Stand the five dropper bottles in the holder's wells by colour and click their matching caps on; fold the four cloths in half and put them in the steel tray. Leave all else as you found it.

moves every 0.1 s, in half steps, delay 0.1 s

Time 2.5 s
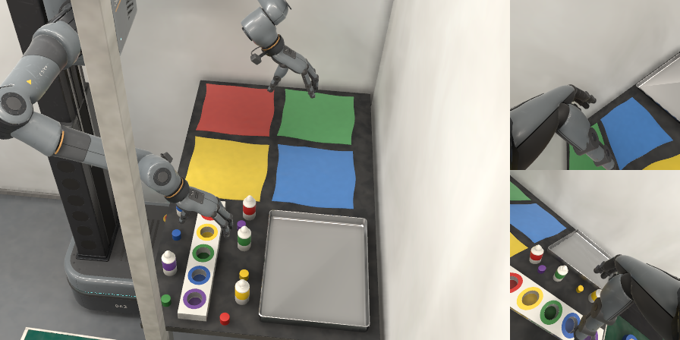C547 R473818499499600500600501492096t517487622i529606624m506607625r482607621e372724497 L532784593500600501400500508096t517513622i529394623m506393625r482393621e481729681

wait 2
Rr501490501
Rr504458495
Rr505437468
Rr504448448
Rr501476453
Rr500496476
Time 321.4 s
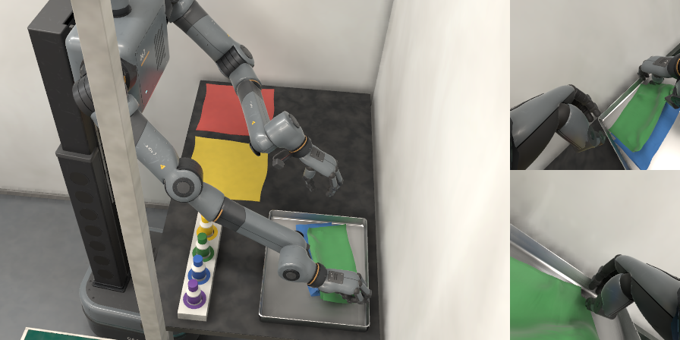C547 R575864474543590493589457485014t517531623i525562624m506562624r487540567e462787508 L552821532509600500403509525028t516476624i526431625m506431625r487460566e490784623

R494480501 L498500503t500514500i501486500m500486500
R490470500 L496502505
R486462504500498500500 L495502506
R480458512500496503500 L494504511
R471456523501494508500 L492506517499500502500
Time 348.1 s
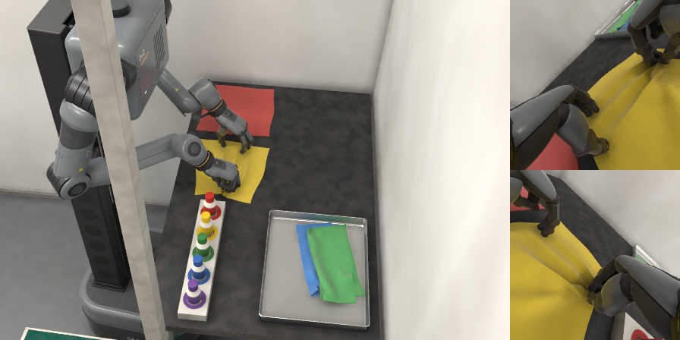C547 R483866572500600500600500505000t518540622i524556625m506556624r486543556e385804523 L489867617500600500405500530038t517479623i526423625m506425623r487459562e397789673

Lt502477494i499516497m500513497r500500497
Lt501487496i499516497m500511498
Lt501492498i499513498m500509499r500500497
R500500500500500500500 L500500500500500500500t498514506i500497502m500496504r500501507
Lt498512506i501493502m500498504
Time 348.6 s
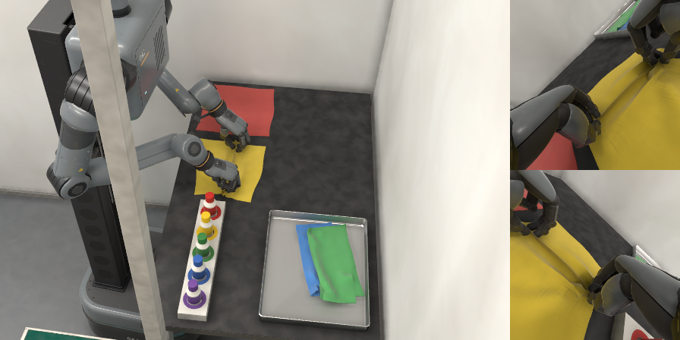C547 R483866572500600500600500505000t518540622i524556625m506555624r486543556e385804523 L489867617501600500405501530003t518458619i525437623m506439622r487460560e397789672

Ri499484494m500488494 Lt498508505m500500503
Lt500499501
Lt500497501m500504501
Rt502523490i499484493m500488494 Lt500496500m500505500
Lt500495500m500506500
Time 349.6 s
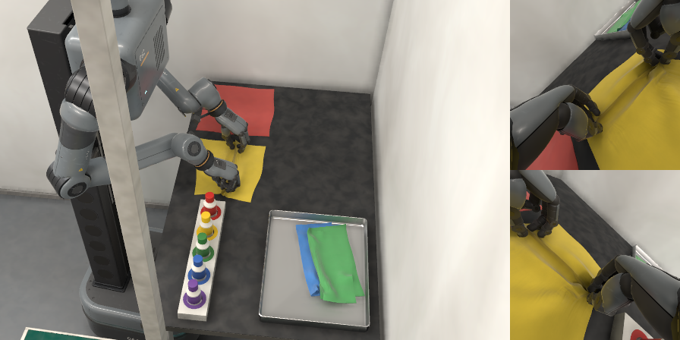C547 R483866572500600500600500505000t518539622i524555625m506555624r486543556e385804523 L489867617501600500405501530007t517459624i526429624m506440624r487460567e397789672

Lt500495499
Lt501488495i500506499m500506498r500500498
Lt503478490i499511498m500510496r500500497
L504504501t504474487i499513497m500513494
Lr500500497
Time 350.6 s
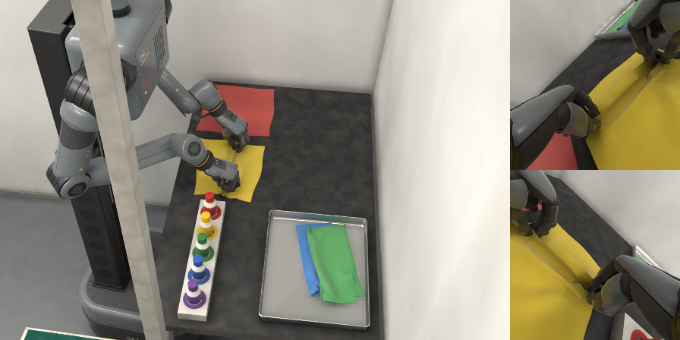C547 R483866572500600500600500505000t518539622i524555625m506555624r486543556e385804523 L489867617501600500405501530000t517451622i525436623m506442624r487460560e397789672

R503494500 L503494500r500499498
R506488499 L506488499
R508482499m500488494 L507482498r500499499
R510476500 L508476499r500499499
R511474499 L511472499r500499499
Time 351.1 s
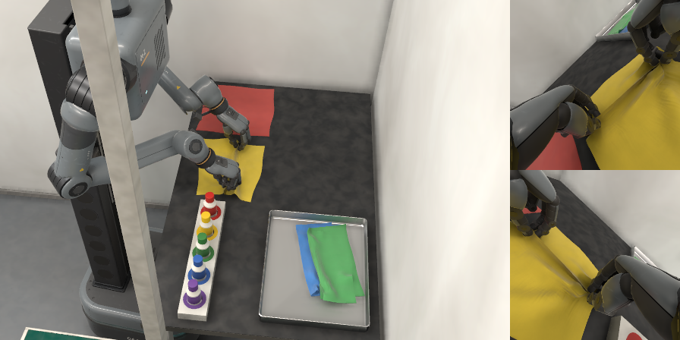C547 R485863572500600500600500505000t518539622i524555625m506553624r486543556e385804523 L491864617500600500405501530000t518451622i525436623m506442624r487459558e398789673

R517470498i499483493 L516470500r500499499
R522468497 L521468499r500499499
R530470498 L530470498
R537472496t502524490 L537470496
R541470497500498500500e543512491 L539472496
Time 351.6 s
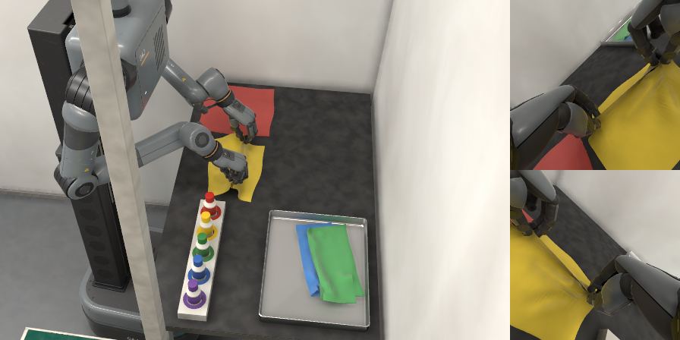C547 R492854571500600500600500505000t518539622i524555625m506552624r486543556e391806524 L498855616501600500405501530000t518451622i525436623m506442624r486457556e404790676

R542470498e556512475 L541472497500498500500
R542472495e553508481 L541472497
R542472495e545506495 L542472495
R542472495t503524489e547504492 L542470495
R542472495500498500500e555502480 L539470496
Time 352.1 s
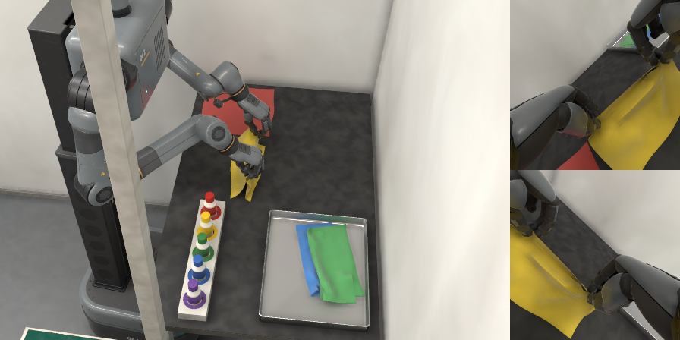C547 R504846570500600500600500505000t517539623i524555625m506553624r486543556e404808520 L509847615500600500404501529000t518451622i525436623m506442624r486457556e414794677

R543472494e553500481 L541472494500498500500
R543470491 L542472492501498498500
R542472490500500497500 L540472491
R540472491501498496500e542498490 L539472490500500497500
R540472491e545496485 L539472490500498497500
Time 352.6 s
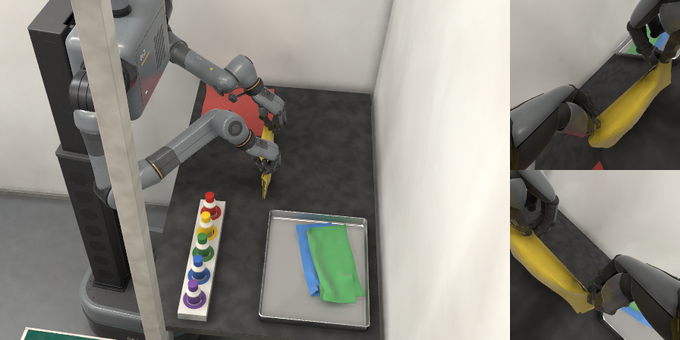C547 R516838568501600500600499507000t517539623i524555625m506553624r486543556e417808517 L520839612502600500404502528000t518451622i525436623m506442624r486457556e426798675

R542472490e548492482 L539472490500498497500
R541472487500500497500e544490484 L540474488
R540474486 L538474487500500497500
R537478483500498497500 L537476483
R533480481 L532480479500498497500
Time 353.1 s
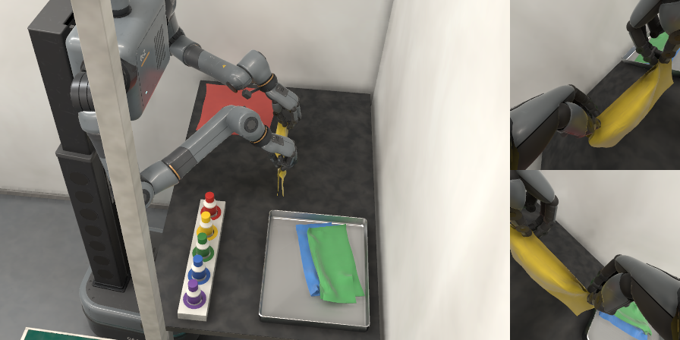C547 R526832564503600500600497508000t517539623i524555625m506553624r486543556e427806514 L530833609503600500404503527000t518451622i525436623m506442624r486457556e435800672

R529482477500498497500 L527484478500498497500
R524486476 L523486477500498497500
R522490476500500497500m500489494 L519488477500498497500
R520492478500500497500 L517490478500500497500
R518492481500498497500 L516492480500500497500
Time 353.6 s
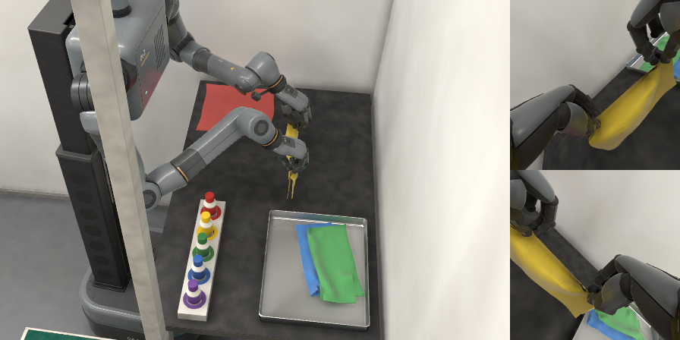C547 R534828557505600500599495509000t517539623i524555625m506553624r486543556e432804511 L538828603506600499404506526000t518451622i525436623m506442624r486457556e444803666

R515492484 L514494483
R511494486 L511494486
R508494486500500497500 L509494489500500497500
R506496489 L506496492
R505498494 L505498494
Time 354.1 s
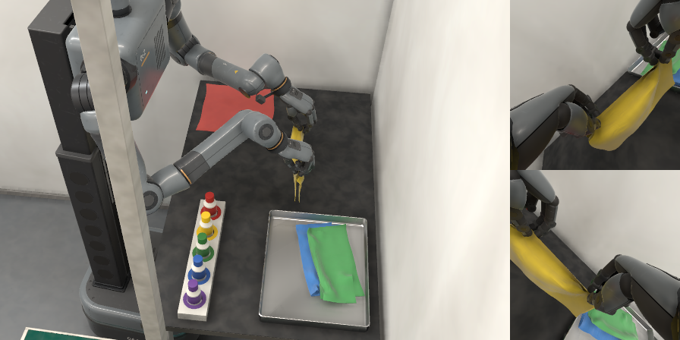C547 R537826554507600500599493510000t517539623i524555625m506553624r486543556e433804510 L541827599508600499404508525000t518451622i525436623m506442624r486457556e448803663

R502498497
R501498498 L501500498
hold
R500500500
hold
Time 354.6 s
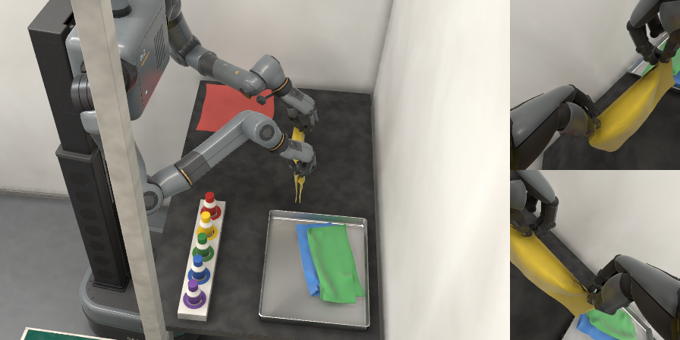C547 R537826553507600500599493510000t517539623i524555625m506553624r486543556e434803509 L541827598508600499404508525000t518451622i525436623m506442624r486457556e449803663

hold
hold
hold
hold
hold
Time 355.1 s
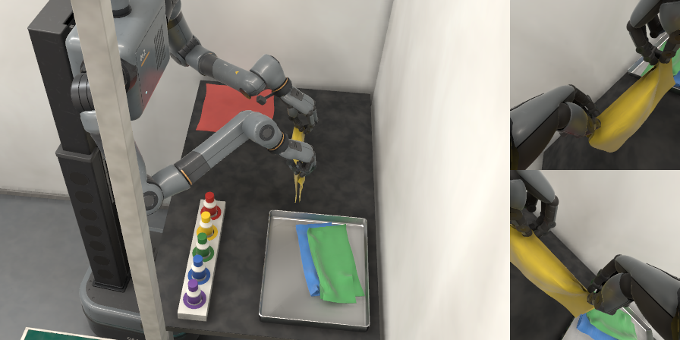C547 R537826553507600500599493510000t517539623i524555625m506553624r486543556e434803509 L541827598508600499404508525000t518451622i525436623m506442624r486457556e449803663

hold
hold
hold
R502498494 L502498494
R504498488 L504498488501498498500
R508498481500500497500 L506498479
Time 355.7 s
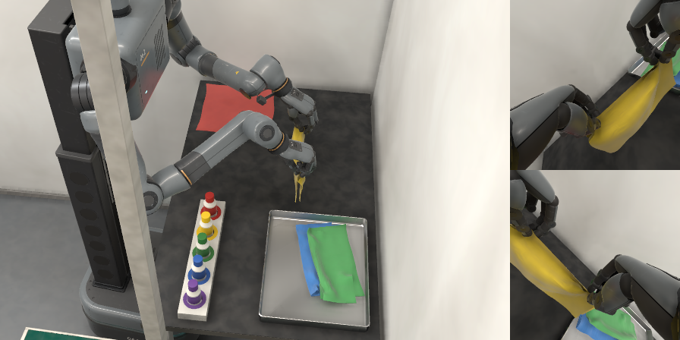C547 R538826552507600500599493510000t517539623i524555625m506553624r486543556e434803509 L542827597508600499403508525000t518451622i525436623m506442624r486457556e449803662

R508498473 L508498473500500497500
R511498467501500496500 L511498467499500494500
R514496460499498494500 L513496462499500494500
R516496454499498494500 L516494454499500494500
R518494448501500493500 L518494448499500492500
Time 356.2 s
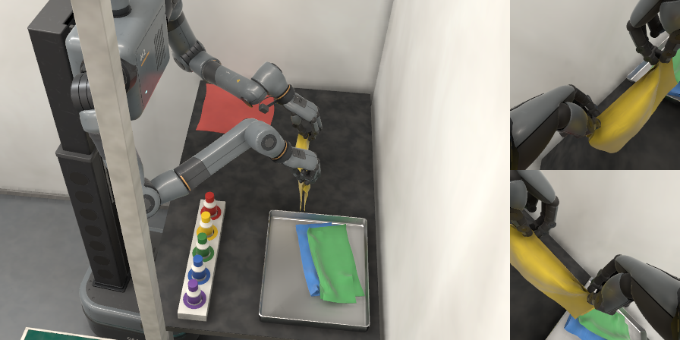C547 R542825542512599500599489511000t517539623i524555625m506553624r486543556e433802504 L545826587512599499404512525000t518451622i525436623m506442624r486457556e454804655

R519496444499500492500 L518496445499500492500e528500468
R521496442499500492500 L518496443499498492500e529498467
R519494444499500492500 L519494444499498492500
R519494444501500493500 L519494444501500493500
R519496441501500493500 L518496443501500493500
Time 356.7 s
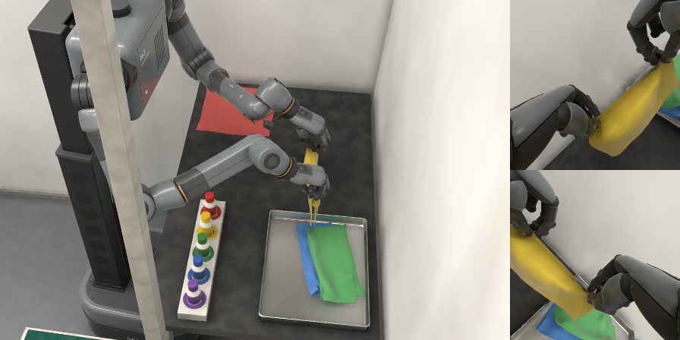C547 R547823528518598500598482511000t517539623i524555625m506552624r486543556e431800499 L550824573519598499405519524000t518451622i525436623m506442624r486457556e460804647

R519498441499500492500 L518498443498500493500
R516500441498498493500 L516500441498500493500e537486476
R515500443498498493500 L515500443499500492500e545480482
R515500443499500492500 L515502443499500492500e547476483
R516502441501500493500 L513502442499500492500e552472483
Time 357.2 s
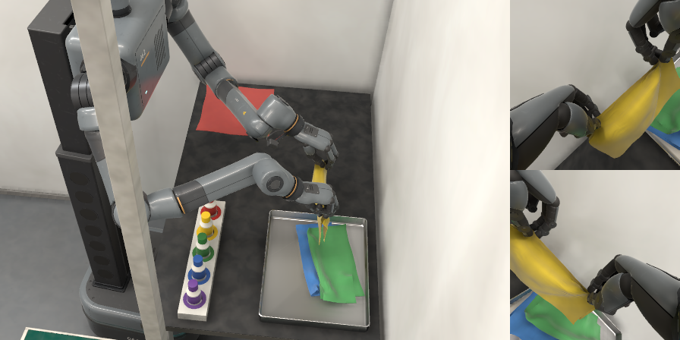C547 R552823512525597499596475512000t517539623i524555625m506552624r486543556e430797492 L555824557526597499406525523000t518451622i525436623m506442624r486457556e469801638

R516502441501500493500 L515502443499500492500e549472477
R515502440499500492500 L515502443498500493500e544470471
R513502442499500492500 L513502442499500494500e539470464
R515502443499500492500 L513502442501500493500e528476456
R516502441499500492500 L513500442499500492500
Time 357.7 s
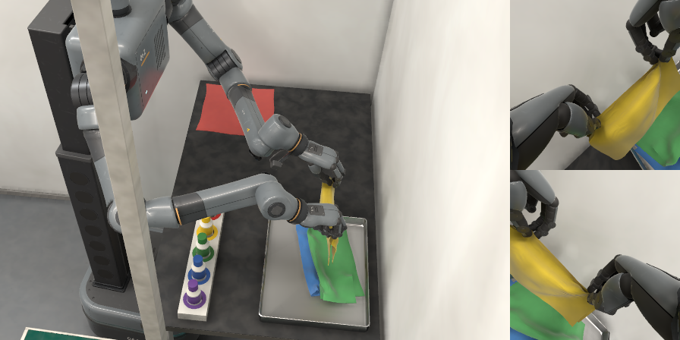C547 R556824494533594499594468512000t517539623i524554625m506552624r486543556e429793485 L560825539533594499408533523000t518451622i525436623m506442624r486457556e483792627

R515502440501500493500 L515500443498500493500
R515502443501500493500 L515504443499500492500
R515506446498500493500 L515508446499500492500
R513526462499500494500 L512526459
R509544479 L506544477e504484473
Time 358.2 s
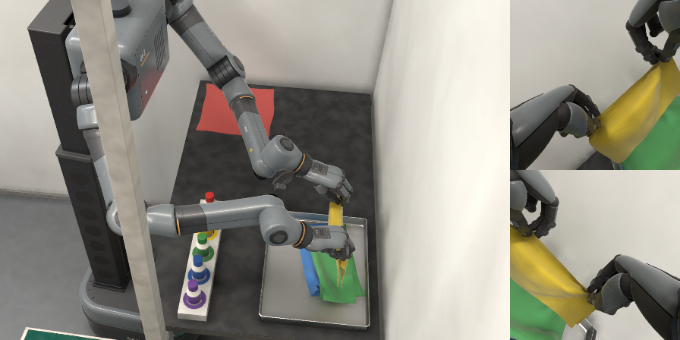C547 R561827479539592499592462512000t517539623i524554625m506552624r486543556e431789481 L564828524539592498410538523000t518451622i525436623m506442624r486457556e484787612

R492552494 L491552495498500499500e505492494
R475550503 L476550504e495506503
R461548504 L462548506e485516506
R456544504 L455544502e479520507
R456542501 L455540502e479520507
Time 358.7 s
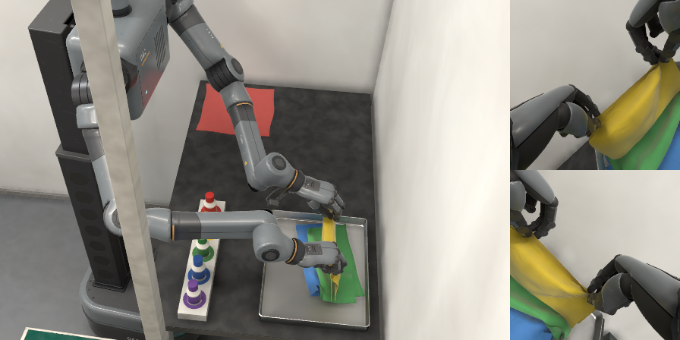C547 R554840479539592499591461512000t517539623i524554625m506552624r486543556e426792483 L557841524540592498411539522000t518451622i525436623m506442624r486457556e482788612

R456542504 L455542502e482518506
R458542505 L456542504e492510507
R458542505 L458542505e493508505
R459538503499498502500i499484493m500489494 L461540504500500503500e488510503
R463536501 L462536503e486512502
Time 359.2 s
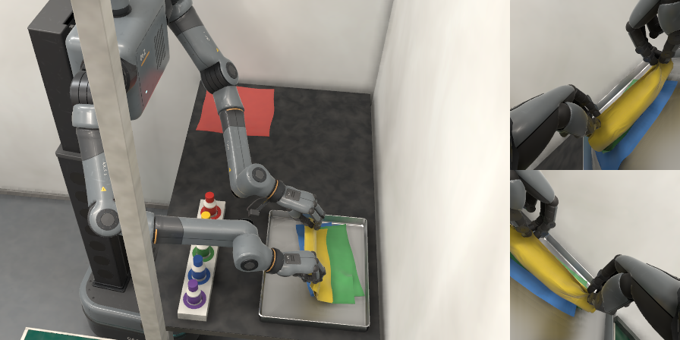C547 R542852480539592498592462513000t517539623i524554625m506552624r486543556e416794485 L545853525539592498410539522000t518451622i525436623m506442624r486457556e478792614

R469534501500500503500 L468532502500500503500e493506499
R473530502 L472530500e498500499
R478526503500500503500 L476526501500500503500e500500497
R480524502 L480522502e501500498
R482520501500500503500 L483520502500500503500e501498498
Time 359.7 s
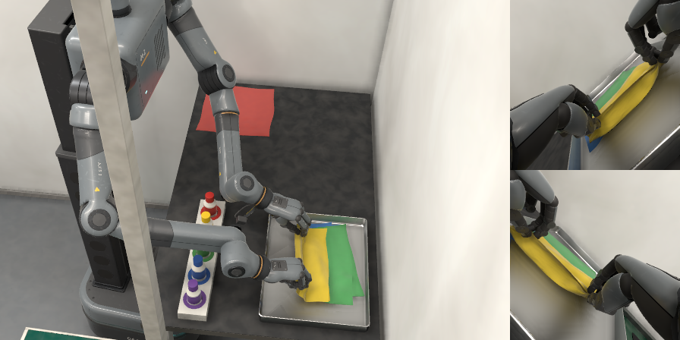C547 R535860480537593499592463513000t517539623i524554625m506552624r486543556e412795486 L537861525538593498410537522000t518451622i525436623m506442624r486457556e477792614

R486516502 L486516502e502498497
R490510500 L489512501e504496498
R493508502 L493508502e504496498
R497504500 L499504502e503498500
hold
